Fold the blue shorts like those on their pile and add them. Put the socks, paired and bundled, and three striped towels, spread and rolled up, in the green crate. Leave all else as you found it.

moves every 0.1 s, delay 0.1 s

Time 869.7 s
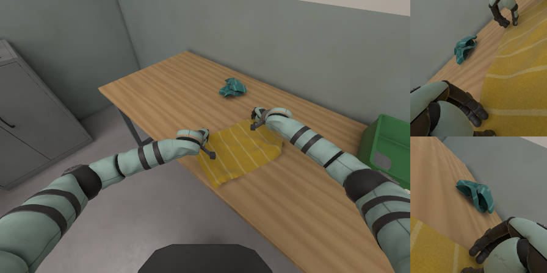C551 R558632385498596529494471596016t513525604i518554605m503553605e594589285 L498632351505599516473517405015t513474604i518446606m503446605e420594290 E500542

R484499508501497499500 L487500502500496500500t498503501
R483499509500497500500 L488501502500496500500
R483499509500497500500 L488501503500497500500
R483499509500497500500 L487501503500497500500
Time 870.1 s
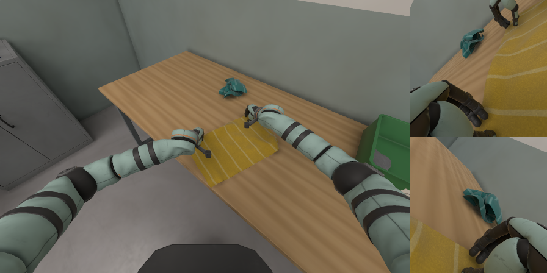C551 R550632390496596529488471595016t513525604i518554605m503553605e588588290 L492632352505598517478518404015t514474604i518446606m503446605e417595289 E500542

R483499509500496500500 L487501502500497500500t497504501
R484499508501496500500 L487501502500496501500
R483499508501497500500 L487500503500496501500
R483499508500497500500 L487501503500497500500
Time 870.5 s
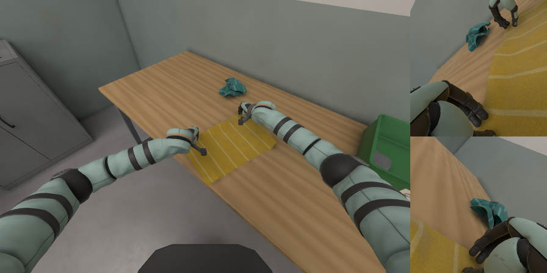C551 R543632394495596529483471594016t512525604i518554605m503553605e582586294 L487632354504598517483517403015t513474604i518446606m503446605e415595288 E500542

R483499508500497500500 L487501502501497500500
R483499508500497500500 L487501502501497500500
R483499508500497500500t501499501 L488501503500497500500
R486499507501497500500 L489501502500497500500
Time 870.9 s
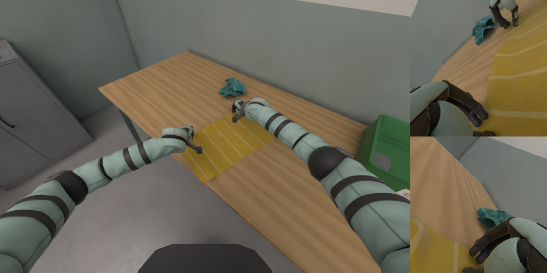C551 R535632398493596528479471593015t512526604i518554605m503553605e573583298 L482632355503598517488518402016t513475605i518446606m503446605e412595287 E500542

R489499505t501498501 L491500501
R493499502500499500500 L495500501500499501500
hold
L499501500
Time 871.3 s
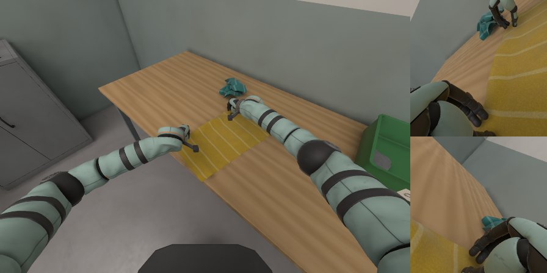C551 R531632401492596528476471593015t512526605i518554605m503553605e567581300 L478632356502598517491517402017t512475605i518446606m503446605e411595286 E500542

hold
hold
hold
R500491497t501492500i500505500m500505500 L500492499t498508500i500495500m500495500
R500482496t501487500i500509500m500509500 L500483499t498513499i500491500m500491500
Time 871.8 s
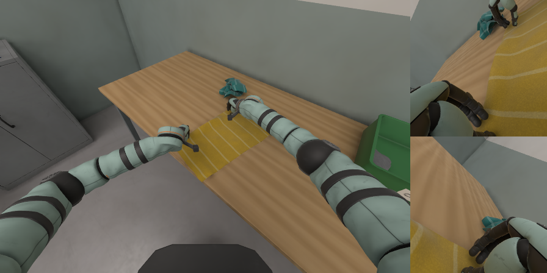C551 R530632401492596528475471593016t513525605i518554605m503553605e567581300 L478632356502599517491517402017t512476605i518446606m503446605e411595286 E500542

R502473492500501500500t500491500 L500473499t500508499
R502467486498502500500t499496500 L499467498500499500500t502503500
R503467480497504499500 L498468498t502499500
R503471476496505499500m500501500 L496471498e496486508
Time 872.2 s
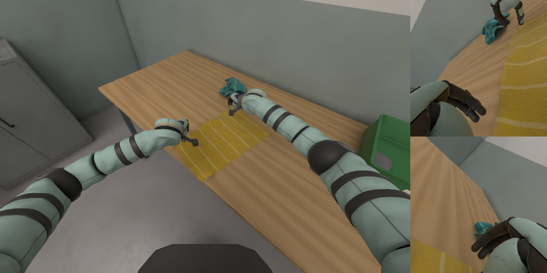C551 R531622397493596527477472593034t513515605i518562605m503562605e575580298 L478622355502599517491517402035t511486604i518438606m503438605e410592287 E500542

R502475473496505500500 L493475498499500501500e494486506
R501478470496505500500 L491478499
R502481467496505499500 L490481498499499500500
R502484466496504499500 L490485497
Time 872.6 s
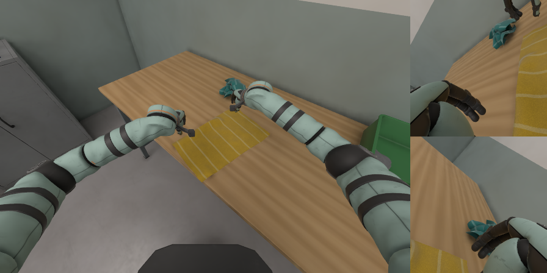C551 R532611386496597523484477596035t513515605i518563605m503563605e584580295 L475611355501599516492516402035t512484604i518437606m503437605e408587289 E500542

R501487465496503499500e515499494 L488487498
R501490465496503499500 L488490498499500500500
R501493464496504500500 L488492498
R501495465496504500500 L489494497
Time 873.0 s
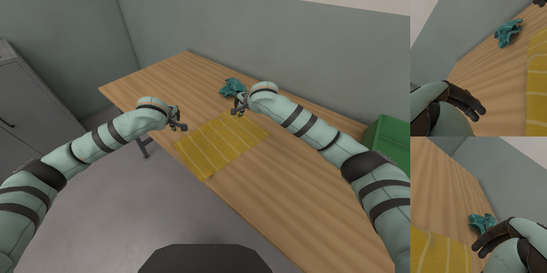C551 R533606371498598518489482598035t513515605i518563605m503563605e592581292 L470606354502599515492515401035t512484604i518437606m503437605e404584289 E500542

R501497471 L491497497499499501500
R501498480498501499500 L493498498
R500499490498501500500 L497498499500500500500
R500499497
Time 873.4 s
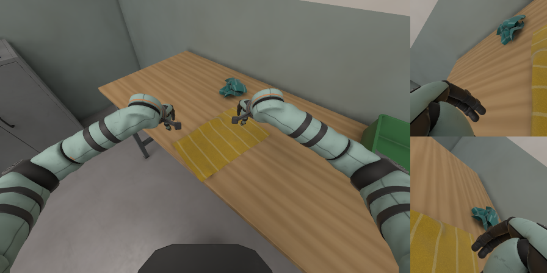C551 R533605359499599515493485599035t513515605i518563605m503563605e596582288 L466605354501599514493514401035t512484604i518437606m503437605e401583288 E500542

hold
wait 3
R500498498
hold
hold
